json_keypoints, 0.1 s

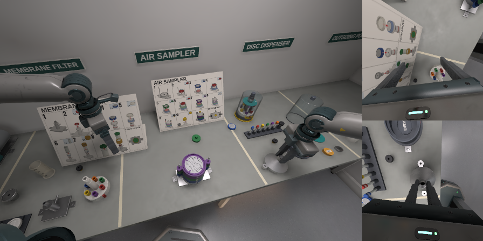R 515 -422 71, 0 0 -100, -99 -13 0, 25. L 456 347 177, 0 0 -100, -73 -69 0, 120. Base. Camera 135 8 677, 68 7 -73, 11 -99 0
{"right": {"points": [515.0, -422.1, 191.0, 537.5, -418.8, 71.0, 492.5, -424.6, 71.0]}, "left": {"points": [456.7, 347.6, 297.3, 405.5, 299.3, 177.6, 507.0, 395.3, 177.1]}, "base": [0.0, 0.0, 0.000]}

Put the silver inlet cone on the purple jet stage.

{"right": {"points": [509.3, -399.1, 235.0, 525.8, -396.5, 115.0, 492.9, -400.8, 115.0]}, "left": {"points": [456.4, 347.8, 297.1, 405.3, 299.7, 177.3, 506.8, 395.6, 176.8]}, "base": [0.0, -0.1, 0.000]}
